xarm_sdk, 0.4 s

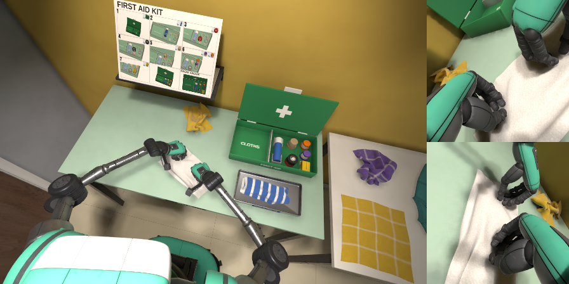R 486 -34 15, 0 1 -100, 71 71 1, 9, tips 14 35 124, 21 58 126, 4 59 125, -12 59 122, -28 61 110. L 565 82 15, 0 0 -100, -70 71 0, 2, tips 15 -38 124, 21 -54 125, 4 -55 125, -13 -51 122, -28 -53 109. Base. Camera 150 -142 1019, 48 7 -87, 24 -97 5
right.set_servo_cartesian([486.1, -33.5, 15.2, 179.5, -0.2, 135.0])
right.set_gripper_position(77)
right.move_thumb(14.0, 34.8, 124.1)
right.move_index(20.8, 58.2, 125.5)
right.move_middle(3.8, 58.7, 125.2)
right.move_ring(-12.4, 58.9, 121.5)
right.move_little(-27.6, 60.9, 109.6)
left.set_servo_cartesian([565.4, 82.4, 14.9, -179.8, 0.2, -135.3])
left.set_gripper_position(17)
left.move_thumb(15.5, -37.5, 123.8)
left.move_index(20.9, -54.4, 124.7)
left.move_middle(4.1, -54.5, 124.9)
left.move_ring(-12.6, -51.1, 121.8)
left.move_little(-27.8, -53.3, 108.7)
base.move(0.0, 0.0, 0.0)

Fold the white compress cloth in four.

right.set_servo_cartesian([477.5, -30.1, 12.1, 180.0, -0.1, 124.6])
right.set_gripper_position(97)
right.move_thumb(16.0, 32.8, 125.1)
right.move_index(20.9, 58.8, 125.0)
right.move_middle(3.8, 59.0, 125.3)
right.move_ring(-12.4, 59.5, 121.5)
right.move_little(-27.5, 61.7, 109.6)
left.set_servo_cartesian([576.1, 71.3, 12.5, -179.8, 0.2, -145.5])
left.set_gripper_position(35)
left.move_thumb(15.5, -37.4, 123.8)
left.move_index(21.0, -56.0, 125.2)
left.move_middle(4.1, -55.8, 125.7)
left.move_ring(-12.6, -51.6, 121.8)
left.move_little(-27.7, -53.2, 108.8)
base.move(-0.2, 0.0, 0.0)
